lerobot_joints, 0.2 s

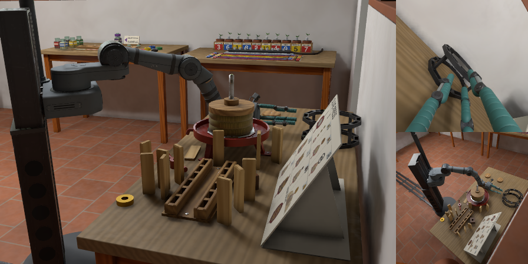R joints 0 1 95 60 63 -83 98, 866 -193 76, 79 -61 0, 0 1 100, 40. Torso joints 694. Base. Camera 12 -1556 556, 30 90 -32, 95 -33 -2
{"j1.pos": 0.5, "j2.pos": 1.1, "j3.pos": 95.2, "j4.pos": 59.5, "j5.pos": 62.6, "j6.pos": -82.9, "j7.pos": 98.1, "grip.pos": 31, "t1.pos": 693.9, "forward.pos": 0.0, "left.pos": 0.0, "turn_left.pos": 0.0}

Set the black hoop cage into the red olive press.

{"j1.pos": 1.5, "j2.pos": 1.0, "j3.pos": 97.2, "j4.pos": 52.7, "j5.pos": 61.1, "j6.pos": -77.8, "j7.pos": 93.4, "grip.pos": 31, "t1.pos": 693.9, "forward.pos": -0.1, "left.pos": 0.1, "turn_left.pos": 0.0}
